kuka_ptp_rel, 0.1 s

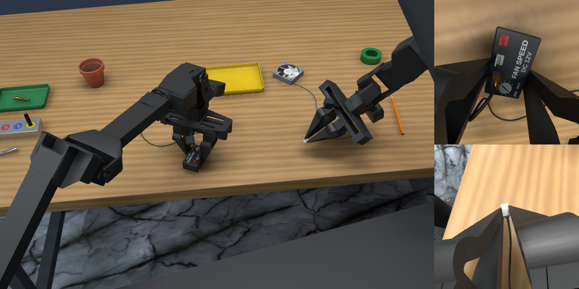R joints 25 20 120 75 38 38, 398 -181 844, 10 70 -71, 95 14 27, 7. L joints 46 59 39 1 87 7, 452 61 817, -7 6 -100, 63 78 0, 34. Camera -244 165 1567, 68 -15 -72, -27 -96 -5

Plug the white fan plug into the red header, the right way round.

R: PTP_REL {A1 -0.45, A2 -0.35, A3 -0.96, A4 -1.17, A5 2.19, A6 -6.23}
R: GRIP(0.0)
L: PTP_REL {A1 0.19, A2 0.00, A3 -0.01, A4 0.41, A5 -0.04, A6 4.18}
L: GRIP(23.8)
